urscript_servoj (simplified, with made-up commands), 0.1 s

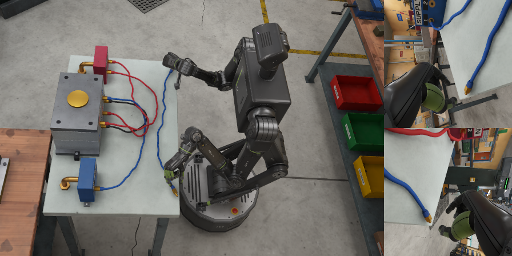R joints 4 11 -10 127 -44 -107 -4, 363 -362 68, -27 -66 -71, 93 -38 0, 18, tips 15 24 125, 15 70 125, 7 43 74, -10 40 66, -21 39 59. L joints 4 11 -18 129 -45 -108 -4, 364 320 68, -20 68 -71, -96 -27 0, 17, tips 15 -24 125, 15 -70 126, 6 -43 74, -10 -41 66, -22 -39 59. Torso joints 462. Base. Camera 550 1049 1620, -15 -54 -83, -99 5 14
right: servoj([0.0769, 0.1987, -0.1751, 2.2151, -0.7635, -1.8606, -0.0767])
right: rq_move(208)
right: set_thumb([0.015, 0.024, 0.125])
right: set_index([0.015, 0.070, 0.125])
right: set_middle([0.007, 0.043, 0.074])
right: set_ring([-0.010, 0.040, 0.066])
right: set_little([-0.021, 0.039, 0.059])
left: servoj([0.0702, 0.1970, -0.3134, 2.2569, -0.7776, -1.8891, -0.0710])
left: rq_move(209)
left: set_thumb([0.015, -0.024, 0.125])
left: set_index([0.015, -0.070, 0.126])
left: set_middle([0.006, -0.043, 0.074])
left: set_ring([-0.010, -0.041, 0.066])
left: set_little([-0.022, -0.039, 0.059])
set_torso([0.462])
set_base([0.000, 0.000, 0.0000])

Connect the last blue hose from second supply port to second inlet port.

right: servoj([0.0675, 0.1922, -0.1665, 2.1999, -0.7638, -1.8522, -0.0555])
right: rq_move(209)
right: set_index([0.016, 0.070, 0.125])
right: set_ring([-0.010, 0.040, 0.065])
left: servoj([0.0674, 0.1881, -0.3089, 2.2281, -0.7948, -1.8870, -0.0425])
left: set_thumb([0.015, -0.024, 0.124])
left: set_index([0.015, -0.069, 0.126])
left: set_middle([0.006, -0.044, 0.074])
left: set_ring([-0.010, -0.040, 0.065])
set_base([0.000, 0.000, 0.0002])
